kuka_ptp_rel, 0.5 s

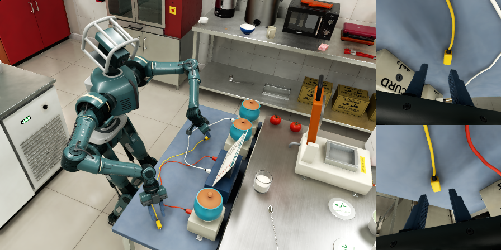R joints 103 70 -122 103 -123 64 -93, 497 -452 56, 37 -34 -86, 66 75 0, 38. L joints 101 18 -118 92 -105 82 -53, 525 139 70, 30 38 -87, -77 64 1, 38. Torso joints 392. Base. Camera 839 -1086 1183, -26 72 -64, 93 37 4

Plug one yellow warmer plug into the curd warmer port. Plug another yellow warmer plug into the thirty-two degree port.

R: PTP_REL {A1 -0.01, A2 0.10, A3 -0.03, A4 0.02, A5 -0.04, A6 -0.07, A7 -0.05}
L: PTP_REL {A1 -1.38, A2 0.70, A3 -0.88, A4 -0.13, A5 -0.03, A6 1.36, A7 6.08}
